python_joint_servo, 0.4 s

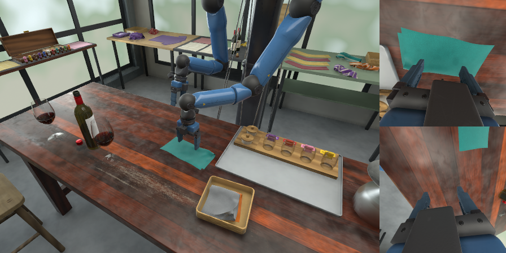R joints 13 -22 135 3 -98 -102, 336 -260 132, 26 0 -97, 97 0 26, 70. L joints -32 25 68 0 -94 32, 511 -53 58, 0 0 -100, 0 -100 0, 90. Torso joints 746. Base. Camera 1130 426 724, -64 -49 -59, -60 80 -1
right.servo_j([0.220, -0.392, 2.356, 0.057, -1.709, -1.780])
right.gripper.move(0.070)
left.servo_j([-0.559, 0.443, 1.192, -0.003, -1.634, 0.557])
left.gripper.move(0.090)
torso.move(0.746)
base.move(0.000, 0.000, 0.000)

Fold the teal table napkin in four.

left.servo_j([-0.564, 0.445, 1.116, -0.003, -1.558, 0.559])
